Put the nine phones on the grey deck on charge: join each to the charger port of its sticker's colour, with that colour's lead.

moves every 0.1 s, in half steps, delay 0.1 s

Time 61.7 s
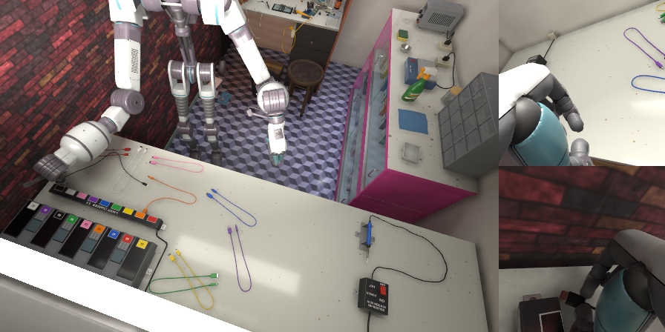C560 R294771385492599493440501580002t525542633i527573635m509556579e361729471 L533727393500600500471500596002t524458633i527425635m509446593e537739510

R501502502
hold
R500502500
hold
hold
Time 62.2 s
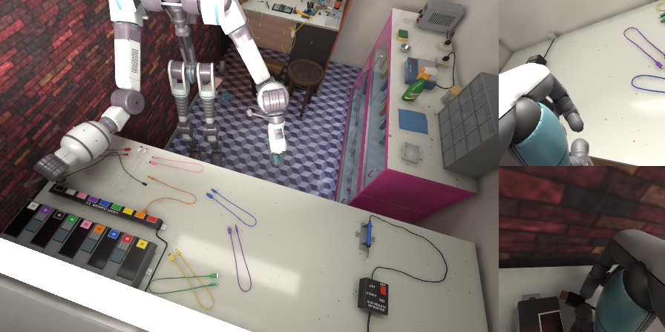C560 R294771385492599493440501580002t525542633i527573635m509556579e361729471 L533727393500600500471500596002t524458633i527425635m509446593e537739510

R512504505500494500500
R521506508500484500500
R522506510502464499500i501494497
R514502506502446499500t501507497i501493497
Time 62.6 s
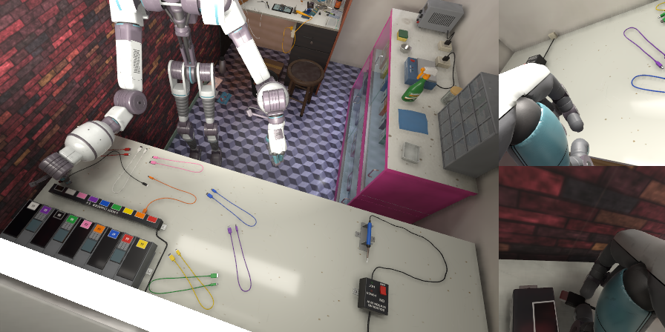C560 R297772386493599492433501574002t525542633i527573635m509556579e363731473 L533727393500600500471500596002t524458633i527425635m509446593e536739510

R510504505502440499500
R509506503500446500500t501509496i502492496
R509508495500466500500t501510496i502491495
R509512489500486500500t501511495i502489494
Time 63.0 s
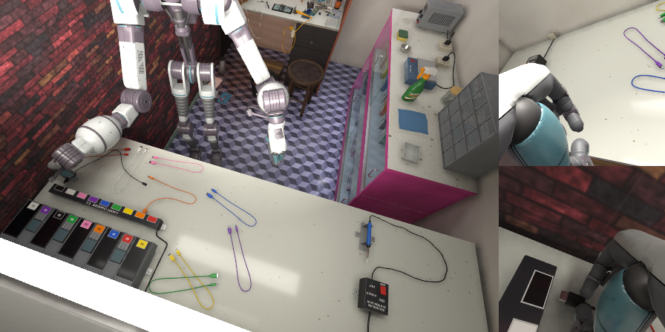C560 R299773387496600492409500542001t524542633i527573636m509556579e364742485 L533727393500600500471500596002t524458633i527425635m509446593e537739510

hold
Rt502510496i502490495
Rt501506498i501494497m500500499
R500500500498500501500t501505498i501495497
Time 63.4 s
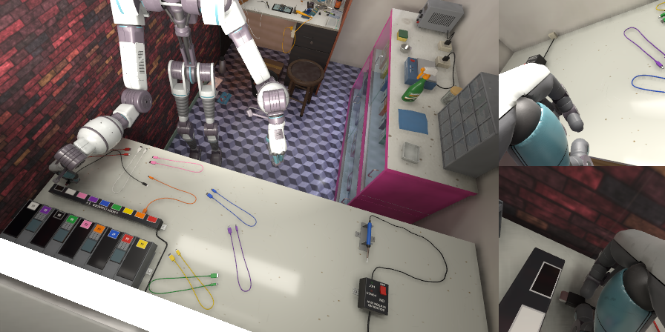C560 R300774385497600492408500539001t524543633i527573636m509556579e364743486 L533727393500600500471500596002t524458633i527425635m509446593e537739510

hold
hold
R500500500
hold
R499500498
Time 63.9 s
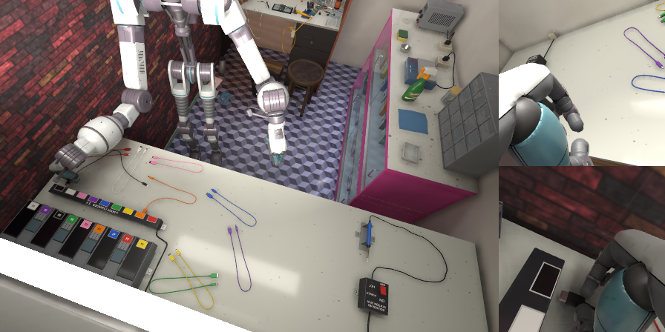C560 R300774385496600491408500539001t524542633i527573635m509556578e364743487 L533727393500600500471500596002t524458633i527425635m509446593e537739510

R497500490502500501500
R496498487
R496498489
hold
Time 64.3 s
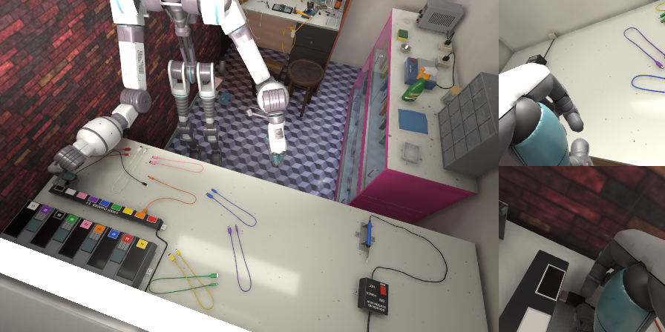C560 R299774383496600492408499539001t524542633i527573635m509556578e364741485 L533727393500600500471500596002t524458633i527425635m509446593e537739510

hold
hold
hold
hold
R499500498
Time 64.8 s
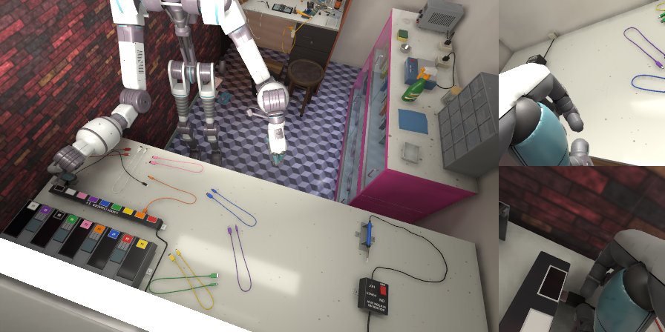C560 R299774383496600492408499539001t524542633i527573635m509556578e364741485 L533727393500600500471500596002t524458633i527425635m509446593e537739510

R499500496
R498500494
R498500494
R499500496498500501500
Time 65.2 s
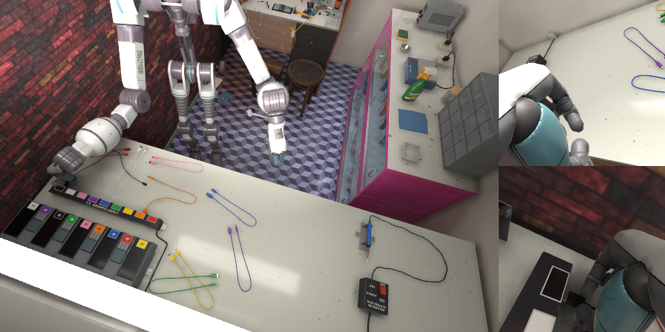C560 R299774382496600492408499539001t524542633i527573635m509556578e363741484 L533727393500600500471500596002t524458633i527425635m509446593e537739510

hold
Ri501494497m500500501
Rt502506497
Rt502507497i502492496
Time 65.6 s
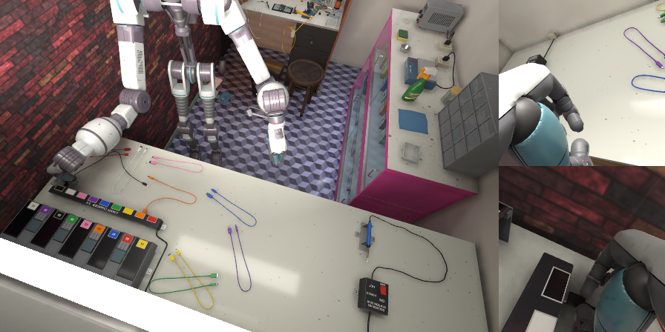C560 R299774382495599491408499539001t524542633i527573635m509556578e363741484 L533727393500600500471500596002t524458633i527425635m509446593e537739510

R499500496t502512495i502488494m500500501
R498500494t503517492i503484491
R498500492t503519490i504482489
R498502492t504521489i505479487
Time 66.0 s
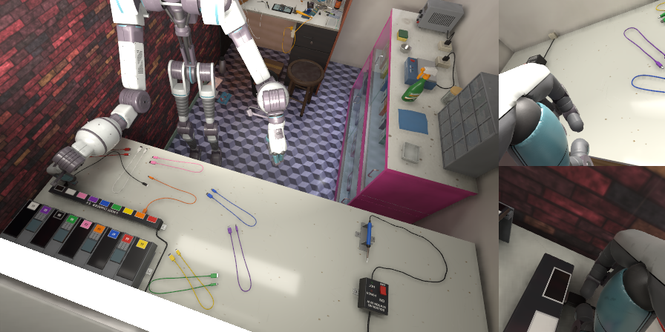C560 R299774382495599491408499539001t524543633i527573636m509556579e363740484 L533727393500600500471500596002t524458633i527425635m509446593e537739510

R497500490t504522488i505478486m500500499
R499500490
R499500490
hold
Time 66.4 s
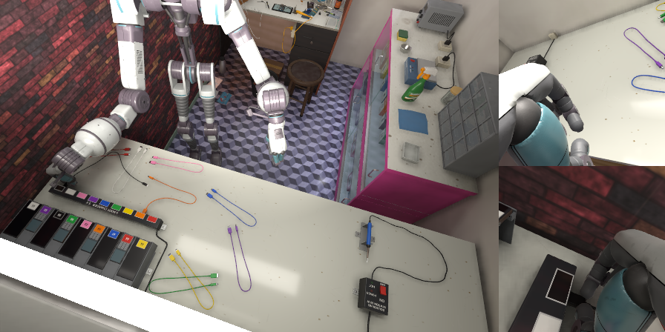C560 R299774381495600491408499539001t524543633i527573636m509556579e363740483 L533727393500600500471500596002t524458633i527425635m509446593e537739510

hold
hold
R500500492499500504500
R499502490499498511500
R499502490
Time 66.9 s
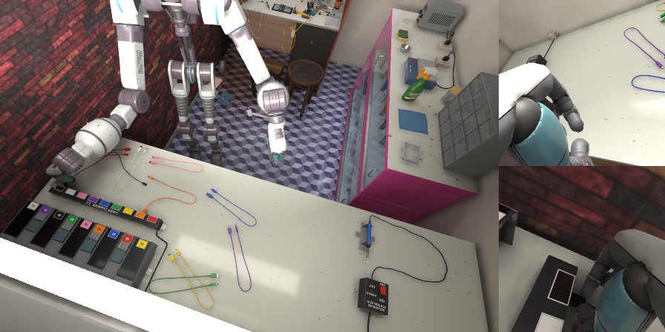C560 R298774380493599491408497540001t524543633i527573636m509556579e363740483 L533727393500600500471500596002t524458633i527425635m509446593e537739510

R496502489
R496500489501500502500
hold
hold
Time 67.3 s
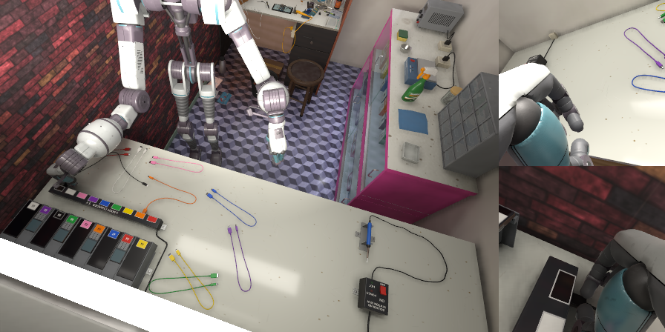C560 R298773380490599491408494539001t523543633i527573636m509556579e363740483 L534727393500600500471500596002t524458633i527425635m509446593e537739510

hold
R499502496
R500502500t505516492i504483490
R501502502t501506497i501494497
Rt499500500i498500500
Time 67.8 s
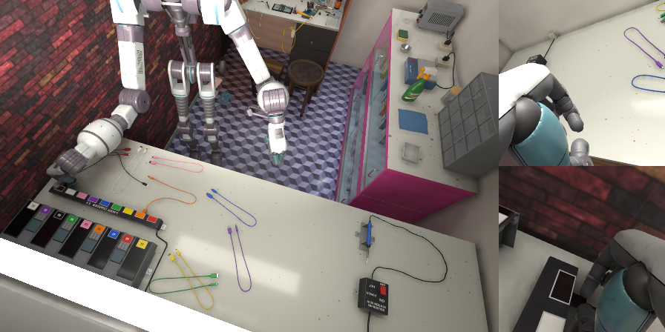C560 R299773380490599491408494539001t524543633i529573636m509556579e363740483 L533727393500600500471500596002t524458633i527425635m509446593e537739510

Rt498499500i495502500
Rt500499500
Rt500498500i499502500
Rt500496500i499504500
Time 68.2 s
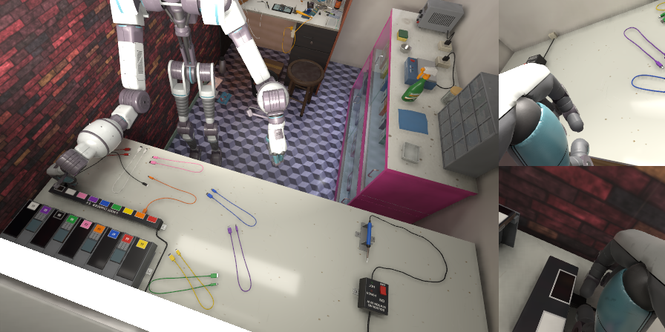C560 R298774380490599491408494539002t522542633i527574636m509556579e363740483 L533727393500600500471500596002t524458633i527425635m509446593e537739510

Rt500495500i499505500
Rt500497500i499503500m500499503
Rt501500500m500498508
R500496500i500499500m500498509
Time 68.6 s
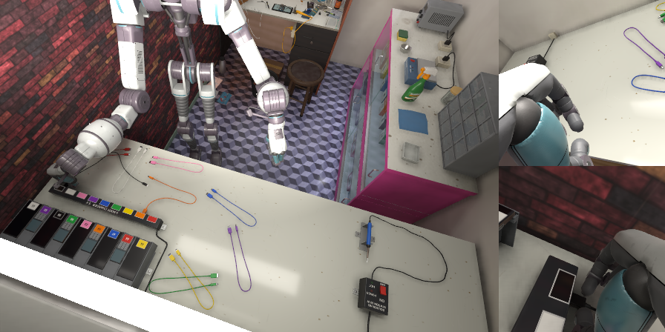C560 R298774380490599491408494539009t522538633i526579636m509556579e363740484 L533727393500600500471500596002t524458633i527425635m509446593e536739510

R501482502m500499509
R501464502t501500500m500501506e493498498
R502448501m500501504
R501438502
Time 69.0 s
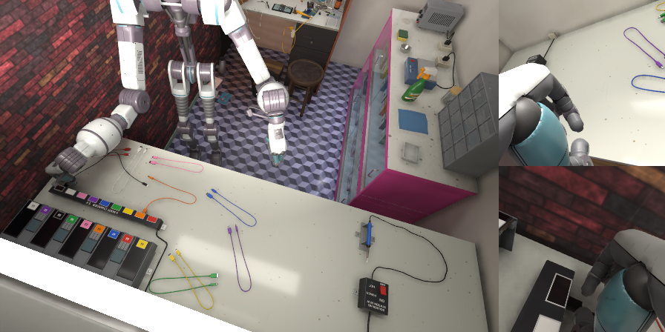C560 R299770380490599491408494539007t523539633i526578636m509554590e363740483 L533727393500600500471500596002t524458633i527425635m509446593e537739510

R501438502
R501446502m500500501
R501460502
R500470500
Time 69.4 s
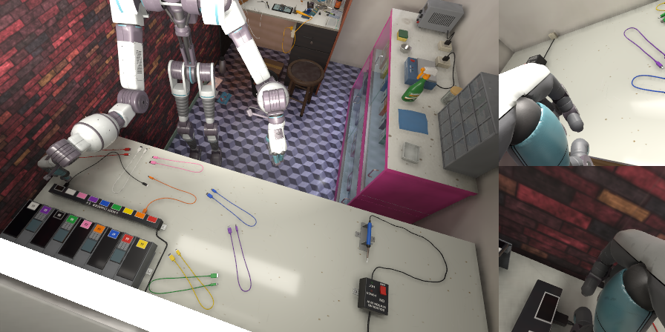C560 R299756381490599491408494539007t524539633i526578636m509554593e362738481 L533727393500600500471500596002t524458633i527425635m509446593e537739510

R500484500
hold
hold
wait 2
R499498498
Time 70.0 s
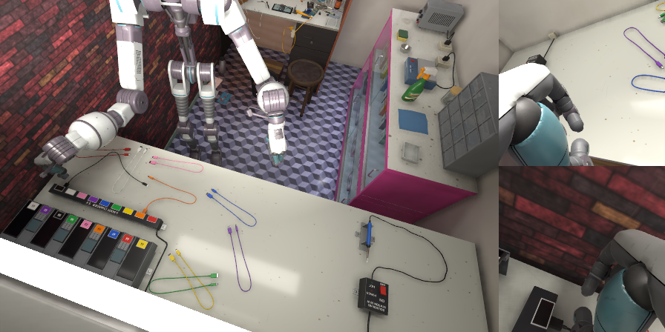C560 R299753381490599491408494539007t524539633i526578636m509554593e362737480 L533727393500600500471500596002t524458633i527425635m509446593e537739510

hold
hold
hold
hold
B500502501
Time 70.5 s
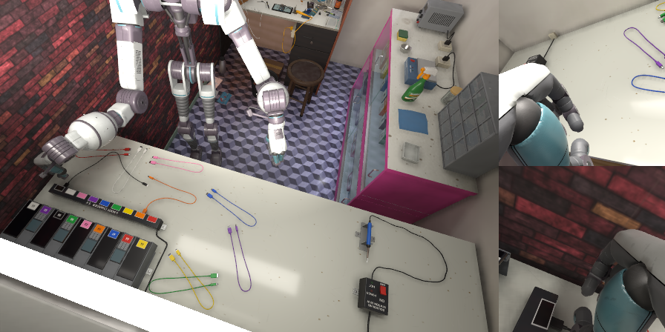C560 R299753381490599491408494539007t524539633i526578636m509554593e362737480 L533727393500600500471500596002t524458633i527425635m509446593e537739510

B501505502
B501509503
B502512505
B502516507
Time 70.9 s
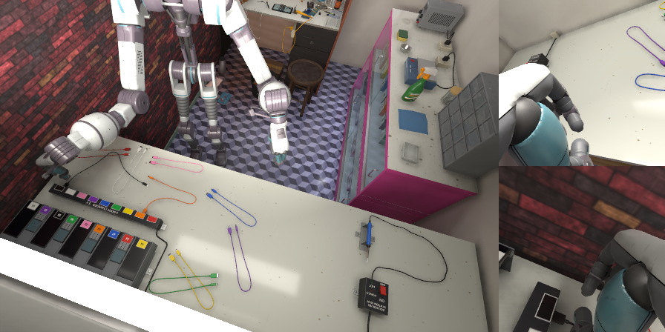C560 R302753379490599491408494538007t524539633i526578636m509554593e364737479 L537727393500600500470500595002t524458633i527425635m509446593e539739510

B503519508
B503522509
B503525510
B504527511
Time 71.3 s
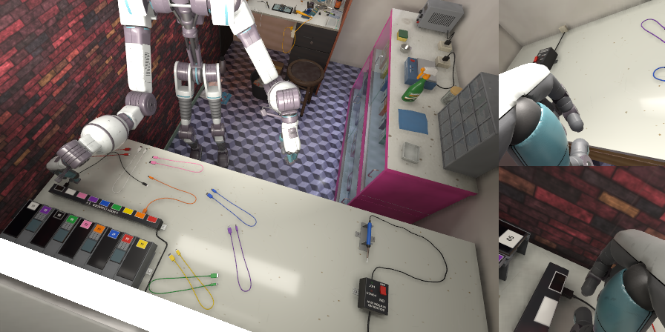C560 R315753375490599491407494536007t524539633i526578636m509554593e374737476 L549727395500600500468500595002t524458633i527425635m509446593e548739511

B504530512
B504532514
R500500500 B505534515
B505536515
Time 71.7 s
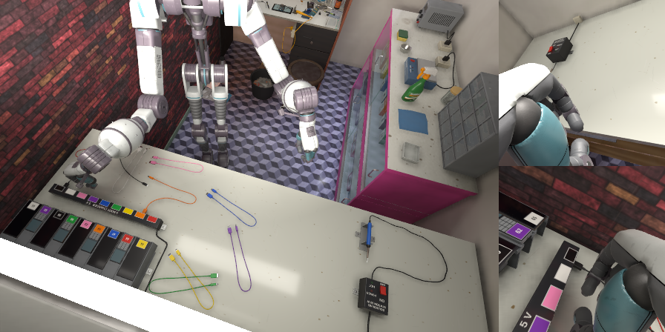C560 R335753368491599490406494532007t524539633i526578636m509554593e389737472 L569727397500600500464500593002t524458633i527425635m509446593e562739513

B505537515
B505538516
B505539516
B505540516
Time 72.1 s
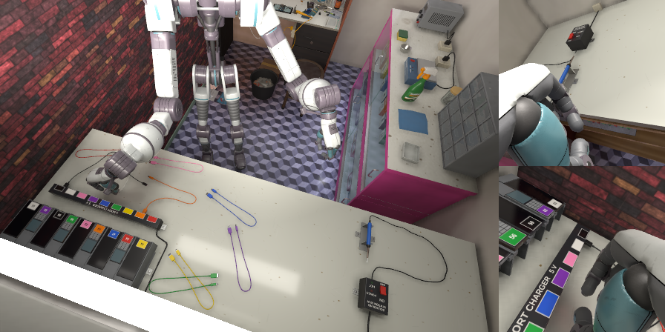C560 R364753361491599490404494527007t524539633i526578636m509554593e414737467 L595727402500600500459500591002t524458633i527425635m509446593e584739518

B505539516
B505539516
B505538516
B505538516
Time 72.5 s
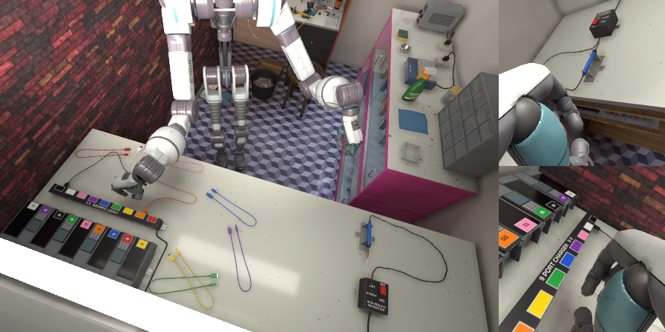C560 R387753356491599489403494523007t524539633i526578636m509554593e430737465 L616727407500600500455500589002t524458633i527425635m509446593e598739522

B505536515
B505534514
B505533514
B504531513
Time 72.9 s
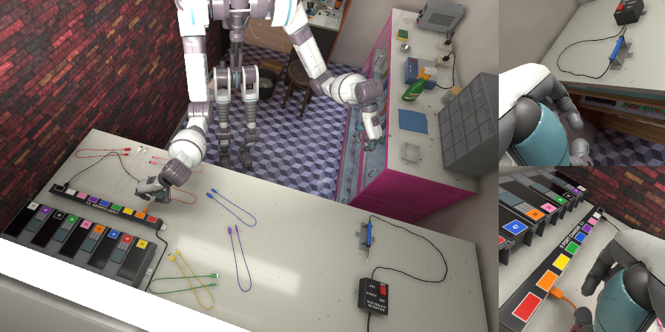C560 R411753352492599489402494519007t524539633i526578636m509554593e450737462 L638727413500600500451500587002t524458633i527425635m509446593e615739527

B504528511
B503525510
B503522510
B503519508
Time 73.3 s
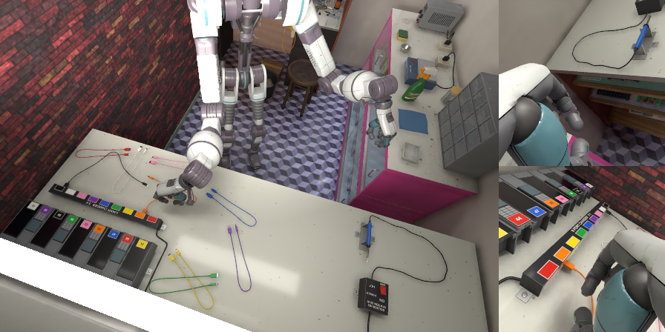C560 R430753349492599489401494515007t524539633i526578636m509554593e465737461 L655727418500600500448500586002t524458633i527425635m509446593e628739532

B502516507
B502513505
B501510504
B501506502
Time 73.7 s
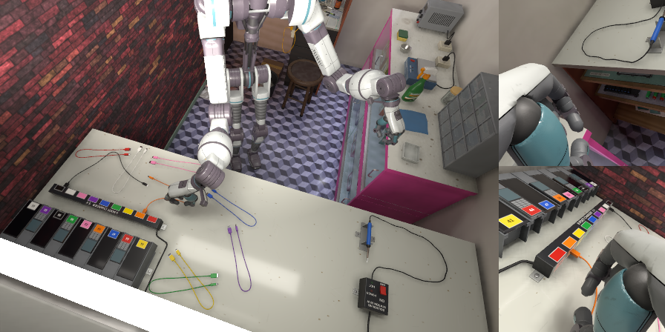C560 R440753348492599489401494514007t524539633i526578636m509554593e474737460 L664727421500600500447500585002t524458633i527425635m509446593e635739535

hold
hold
hold
hold
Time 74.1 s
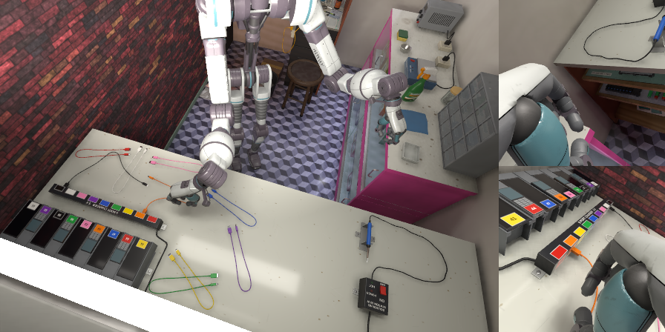C560 R441753348493599489401494513007t524539633i526578636m509554593e476737460 L664727422500600500446500584002t524458633i527425635m509446593e637739535

hold
hold
R484500517500492500500t500498500i500501499
R464502534500480500500
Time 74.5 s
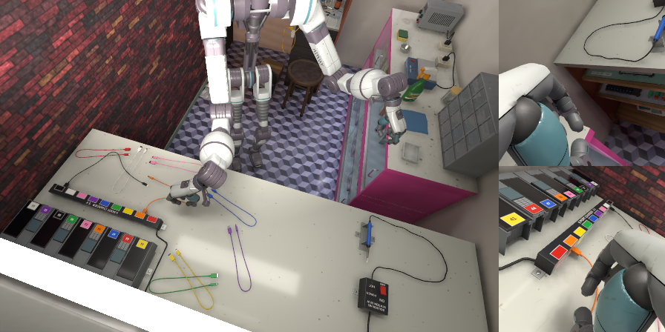C560 R441753348493599489401494513007t524538633i526578636m509554593e476737460 L665727422500600500446500584002t524458633i527425635m509446593e637739535

R442508555501464498500
R426506573501446498500i500501500
R417506584501426498500e395572622
R414504587501412498500e371560633
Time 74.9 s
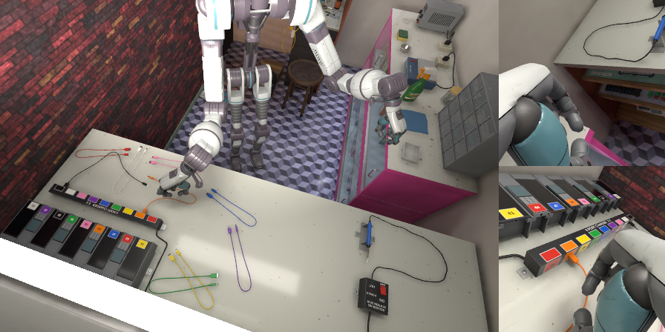C560 R428754361498599488402495481010t524537633i526579635m509554593e466748475 L665727422500600500447500585002t524458633i527425635m509446593e637739535

R416504582501408498500e362540630
R422502574501408498500
R429506568501408498500
R432504565501410498500
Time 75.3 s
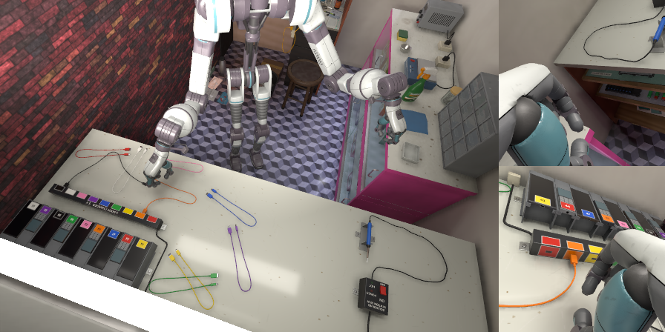C560 R411755378505599491436496423010t524536633i526580635m509554593e438757501 L664727422500600500447500584002t524458633i527425635m509446593e637739535

R434502564503412497500
R433504562503412497500
R431506563503410495500e379444556
R427508568503408495500e389438540
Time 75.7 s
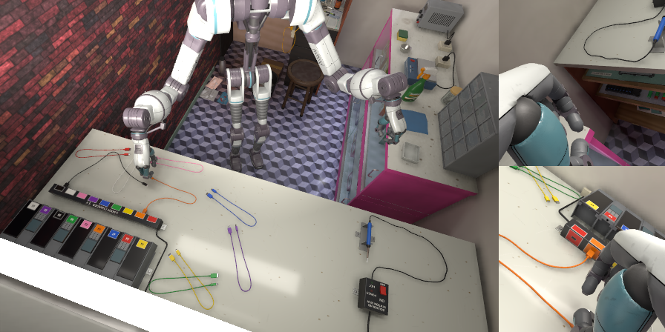C560 R397756392509600498496498400010t524536633i526580635m509554593e408750520 L665727422500600500447500584002t524458633i527425635m509446593e637739535

R424510571503404497500e397432525
R419516577506404498500e407430512
R417516576504412499500e421434501
R420520575504422499500e435440501
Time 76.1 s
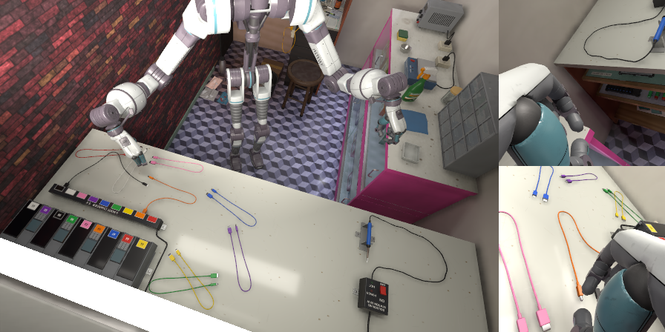C560 R381759408507600505562500421010t524536633i526580635m509554593e386737527 L665727422500600500446500584002t524458633i527425635m509446593e637739535

R431524567504438499500
R444528555504456499500
R458534542506470500500
R473532527504482501500
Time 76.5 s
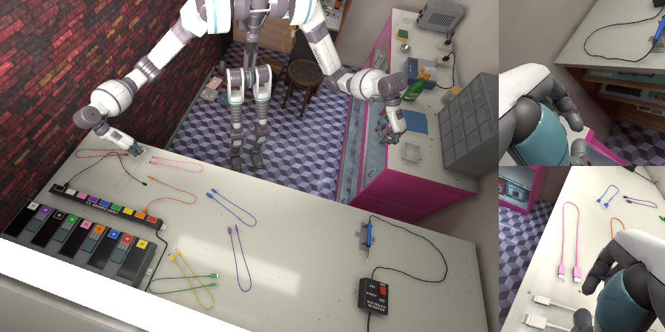C560 R367764422505600508588500453010t524536633i526580635m509554593e376727528 L665727422500600500446500584002t524458633i527425635m509446593e637739535

R483520514
R494512506502498499500
R499502502
hold
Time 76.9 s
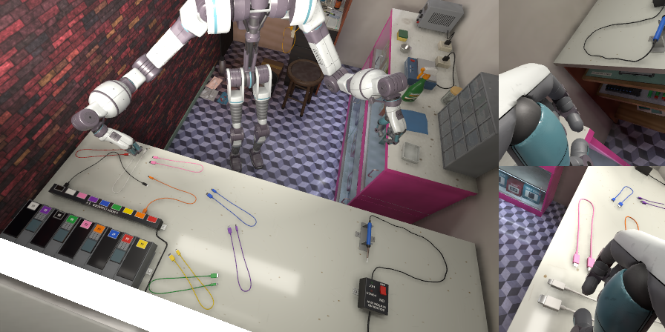C560 R364768424504599509591500458010t524536633i526580635m509554593e374725528 L665727422500600500446500584002t524458633i527425635m509446593e637739535

hold
Re489490505
Re471468513
R500500500e456448520
Re453440518
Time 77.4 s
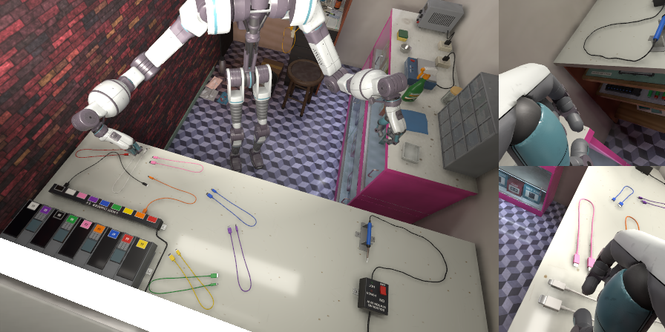C560 R364768425504599510591501458010t524536633i526580635m509554593e372722530 L665728422500600500446500584002t524458633i527425635m509446593e637740535

Re454438514
R500502500e458438513
Re461438510
R502500499e461434503
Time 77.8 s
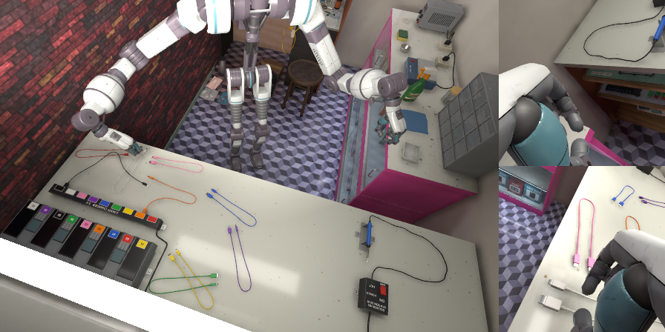C560 R364768425503599510591501458010t524536633i526580635m509554593e362709533 L665727422500600500446500584002t524458633i527425635m509446593e637739535

Re466436504
Re468436499
Re471436494
R500500500e474438491
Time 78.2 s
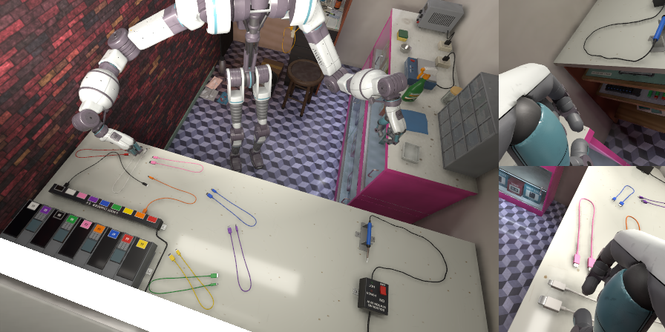C560 R364768425503599510591501458010t524536633i526580635m509554593e354695534 L665727422500600500446500584002t524458633i527425635m509446593e637740535

Re484458495
hold
hold
hold
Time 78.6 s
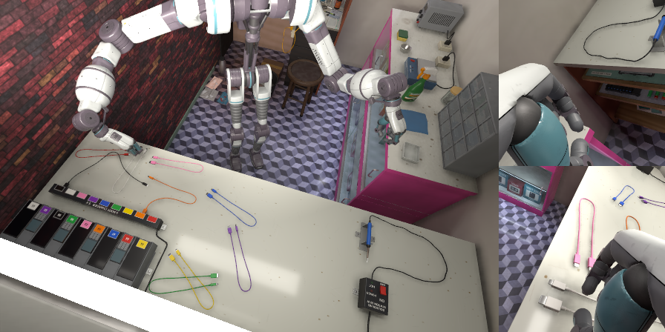C560 R364768425503599510591501458010t524536633i526580635m509554593e350685532 L665727422500600500446500584002t524458633i527425635m509446593e637739535

hold
R506512513
R512524526500502500500
R513534528
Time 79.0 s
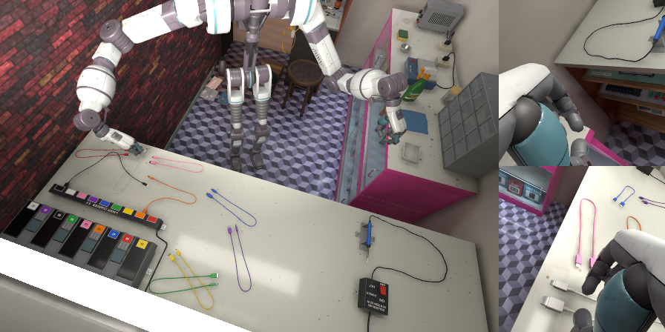C560 R365770426504599510591501458010t524536633i526580635m509554593e351686533 L665727422500600500446500584002t524458633i527425635m509446593e637739535

R509534522
R506528513
R501522504
R496512501
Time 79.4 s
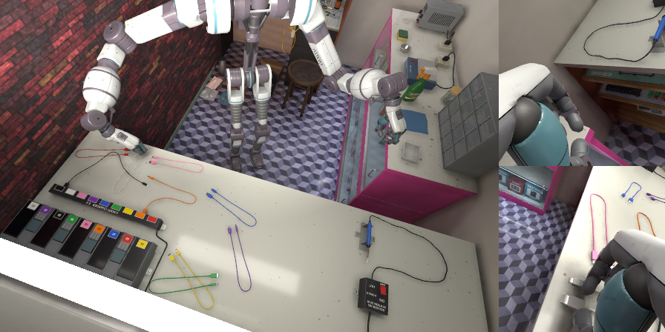C560 R367776430504599509590501457010t524536633i526580635m509554593e352690537 L665727422500600500446500584002t524458633i527425635m509446593e637739535

R490504503
R489504505502500499500
R490506503i500500501
R498506501
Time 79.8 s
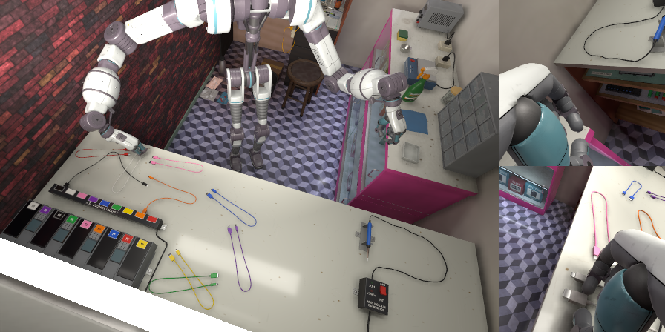C560 R365777431504599510590500457010t524536633i526580635m509554593e352691537 L665727422500600500446500584002t524458633i527425635m509446593e637739535

R504508499
hold
Ri499502501
Ri499503502
hold
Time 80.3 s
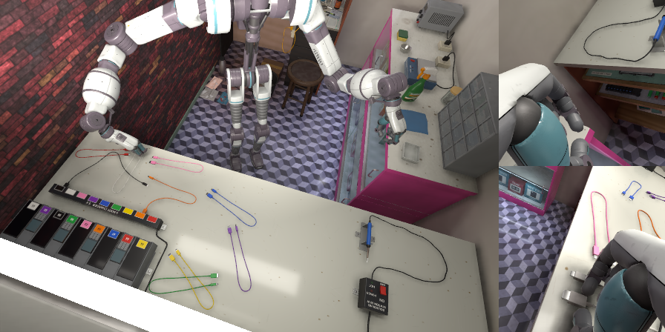C560 R365777430505599510590500457009t524537633i526578634m509554593e352691537 L665727422500600500446500584002t524458633i527425635m509446593e637739535

Ri499504502
R503508503
R505508503t500502500i500500501
Rt500505500i500496501
R505506503501500502500t500505500
Rt500504500i500496501
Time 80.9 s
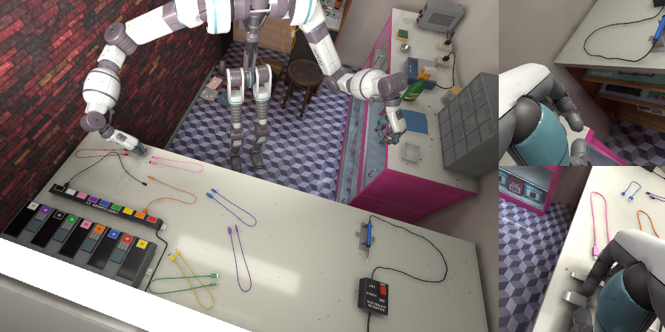C560 R366777430505599510590500457005t524540633i527575635m509554593e352691537 L665727422500600500446500584002t524458633i527425635m509446593e637739535

Rt500503500i500496501
R499508502t500500499i500499500
R499508502t501502498i501498498m500500498
R499506502t501503498i501496498m500500497
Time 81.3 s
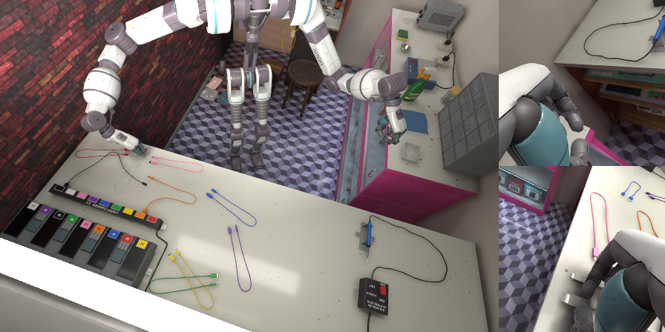C560 R366777430505599509590500457002t524541633i527573635m509554593e353691537 L665727422500600500446500584002t524458633i527425635m509446593e637739535

R501504502m500500496
R501498502m500500497
R499490502m500500498e495486504
R501470502t500504499i501496498m500500498
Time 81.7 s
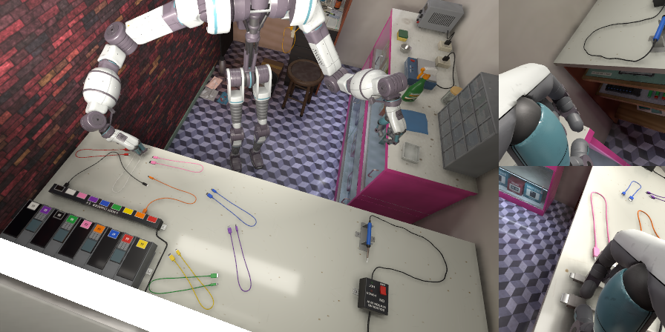C560 R366777431505599510590500457001t525542633i527572635m509554589e352691537 L665727422500600500446500584002t524458633i527425635m509446593e637739535

R502456499t500505499i501495498m500500498
R502468499
R500488500t500506497i500494497m500500498
Rt501507497i501493497m500500498
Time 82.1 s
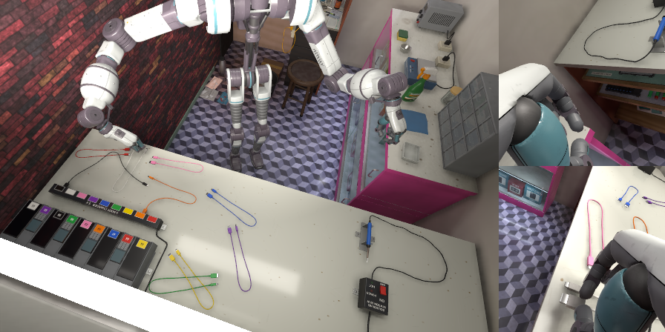C560 R366770431504599510590501457001t524542633i527572635m509555586e351688539 L665727422500600500446500584002t524458633i527425635m509446593e637739535

hold
Rt501509496i501492496m500500498
hold
Rt501510496i502491496m500500498
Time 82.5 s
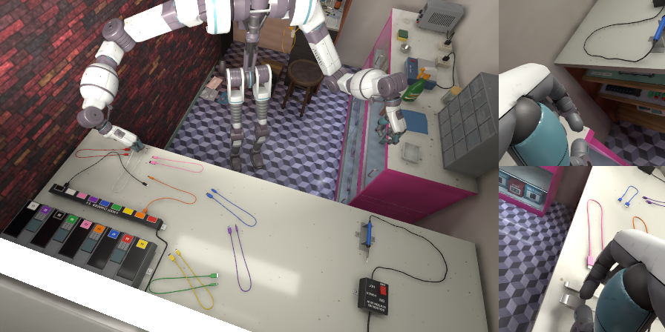C560 R366770431504599510590501457001t524542634i527572635m509555584e351688539 L665727422500600500446500584002t524458633i527425635m509446593e637739535

R500506500503500503500
R502518499507500510500t501511495i502490495m500501498
R503524497509500514500i502489494m500501498
R502524499507500510500t502512494i502488493m500501498
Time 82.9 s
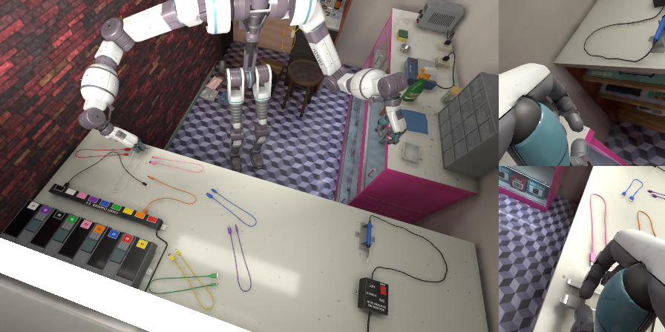C560 R366773431499599513590506457001t524542634i527572636m509555582e351687537 L665727422500600500446500584002t524458633i527425635m509446593e637739535

R500518500t501506497i501494497m500500499
Rt501500500i499500500m500499501
Rt500499500i500501500
hold
